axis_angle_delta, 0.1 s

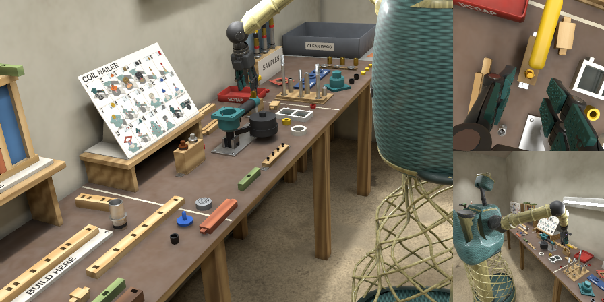R 658 -635 136, -7 -19 -98, -94 33 0, 45. Base. Camera 275 1486 845, 21 -88 -42, -98 -19 -9

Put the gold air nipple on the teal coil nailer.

position: 0.1 0.0 -2.0; rotation: 0.14 0.07 0.99 0.5; gripper: 3.4
base: 0.0 0.0 0.0
